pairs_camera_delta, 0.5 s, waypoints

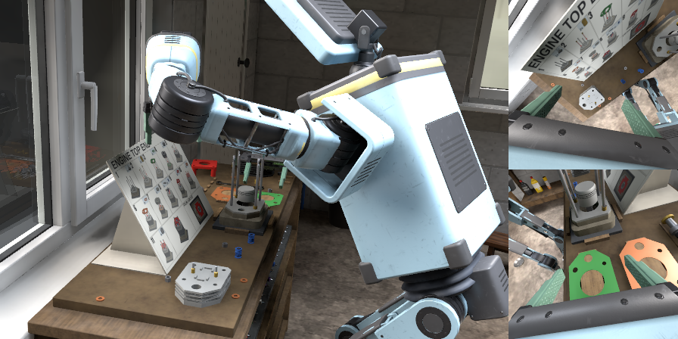R 30 42 1838, -20 83 -52, -98 -12 18, 109. L -188 -75 1301, -6 95 29, 91 -6 40, 110. Base. Camera 665, 7 -95 -29

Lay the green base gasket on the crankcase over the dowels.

R: position x=+18 y=+5 z=+28 rotation rx=-0.7 ry=-1.5 rz=+0.0 | L: position x=+0 y=+0 z=+0 | base forward=+0 left=+0 turn_left=+0.0
